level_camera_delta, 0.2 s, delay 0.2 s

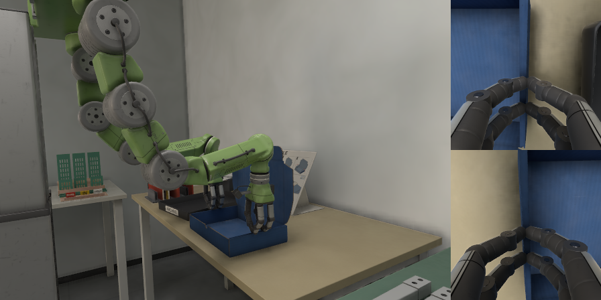R 93 318 920, -4 100 8, -46 -9 88, 0, tips 18 -6 147, 18 7 146, -18 7 146, -18 -6 147. L -57 316 1206, 5 100 -7, -47 9 88, 0, tips 18 7 147, 18 -5 146, -18 -7 146, -18 6 147. Base. Camera 388, 0 7 100, 100 4 0

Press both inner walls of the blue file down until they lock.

R498515501499500501501t500507496i500491495m500490495r500512494 L499516496499500501500t500495497i500506498m500505498r500493497 B500500500
